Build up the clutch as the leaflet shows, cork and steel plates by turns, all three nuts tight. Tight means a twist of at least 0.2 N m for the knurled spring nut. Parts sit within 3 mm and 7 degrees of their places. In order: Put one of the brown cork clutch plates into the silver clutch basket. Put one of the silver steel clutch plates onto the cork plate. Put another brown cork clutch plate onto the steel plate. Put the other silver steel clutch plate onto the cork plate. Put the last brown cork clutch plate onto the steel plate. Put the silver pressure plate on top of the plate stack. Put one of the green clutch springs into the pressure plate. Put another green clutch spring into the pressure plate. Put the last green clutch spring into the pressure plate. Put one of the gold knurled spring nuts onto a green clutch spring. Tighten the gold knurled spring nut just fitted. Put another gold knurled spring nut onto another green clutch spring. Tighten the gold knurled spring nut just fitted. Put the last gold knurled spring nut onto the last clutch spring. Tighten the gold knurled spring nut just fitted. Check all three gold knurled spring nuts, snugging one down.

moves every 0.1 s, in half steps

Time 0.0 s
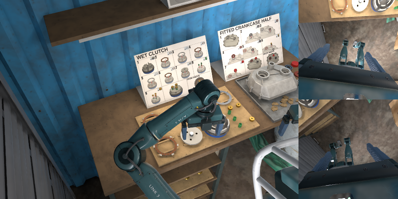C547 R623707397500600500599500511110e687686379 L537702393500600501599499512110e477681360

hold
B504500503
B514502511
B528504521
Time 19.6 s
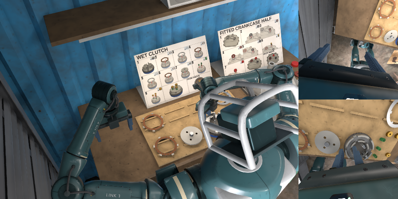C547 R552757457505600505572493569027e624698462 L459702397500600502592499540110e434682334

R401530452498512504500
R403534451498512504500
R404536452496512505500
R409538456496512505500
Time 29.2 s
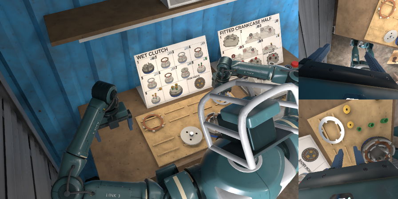C547 R576758492502600503522502402032e642701457 L459702397500600502592499540110e434682334

R501536537501594504500
R499536536501594504500
R500536533500594503500e482510506
R499534528500592503500e480508507
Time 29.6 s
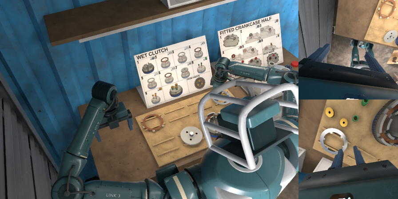C547 R576766500501600501453501412032e638704459 L459702397500600502592499540110e434682334

R498528524500584503500
R499520516500568503500
R499512508501550502500
R501506502500526500500
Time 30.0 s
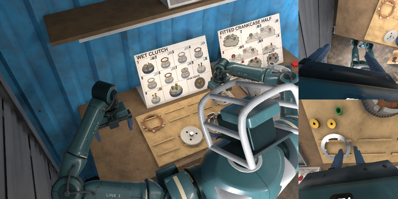C547 R576771503500600500415500447032e636706460 L459702397500600502592499540110e434682334

R501504502
hold
hold
hold
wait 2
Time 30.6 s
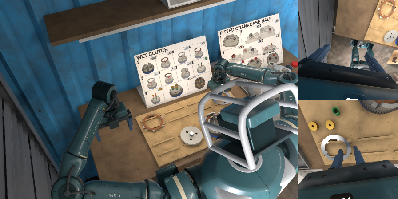C547 R576771503500600500413500450032e635707460 L459702397500600502592499540110e434682334

R502508499
R502518499
R502528499500502500500
R501528502
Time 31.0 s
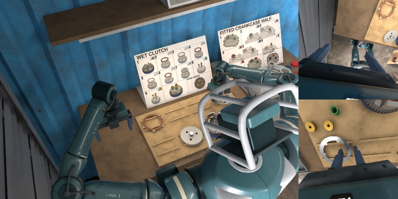C547 R576775503500600500413500450032e635708460 L459702397500600502592499540110e434682334

R500526500
R500520500
hold
hold
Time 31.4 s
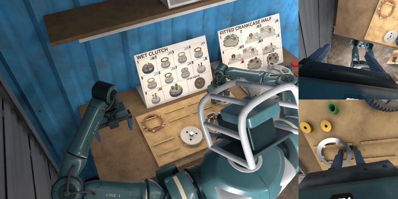C547 R576779503500600500413500451032e635710460 L459702397500600502592499540110e434682334

hold
hold
R500500500500500500468
hold
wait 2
